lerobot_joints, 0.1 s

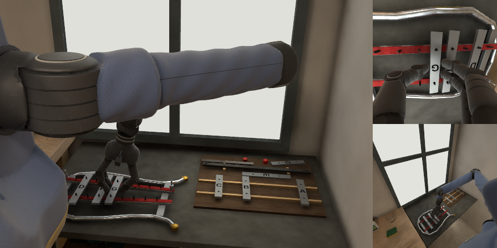R joints 86 47 -109 123 -60 -10 70, 582 -154 53, -1 23 -97, -2 97 23, 28, tips 0 -25 177, 15 25 178, -15 25 178. Torso joints 767. Base. Camera -580 -538 827, 90 11 -41, 13 -99 2
{"j1.pos": 86.2, "j2.pos": 47.4, "j3.pos": -108.9, "j4.pos": 122.9, "j5.pos": -60.3, "j6.pos": -9.8, "j7.pos": 70.2, "grip.pos": 18, "thumb_x.pos": 0.0, "thumb_y.pos": -25.3, "thumb_z.pos": 176.7, "index_x.pos": 15.2, "index_y.pos": 24.7, "index_z.pos": 177.6, "middle_x.pos": -15.2, "middle_y.pos": 24.9, "middle_z.pos": 177.6, "t1.pos": 766.5, "forward.pos": 0.0, "left.pos": 0.0, "turn_left.pos": 0.0}

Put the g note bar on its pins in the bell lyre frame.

{"j1.pos": 86.9, "j2.pos": 47.9, "j3.pos": -108.5, "j4.pos": 123.5, "j5.pos": -61.0, "j6.pos": -9.1, "j7.pos": 70.4, "grip.pos": 19, "thumb_x.pos": 0.0, "thumb_y.pos": -25.0, "thumb_z.pos": 176.6, "index_x.pos": 15.2, "index_y.pos": 25.9, "index_z.pos": 177.9, "middle_x.pos": -15.2, "middle_y.pos": 25.9, "middle_z.pos": 177.8, "t1.pos": 766.6, "forward.pos": 0.1, "left.pos": 0.0, "turn_left.pos": 0.0}
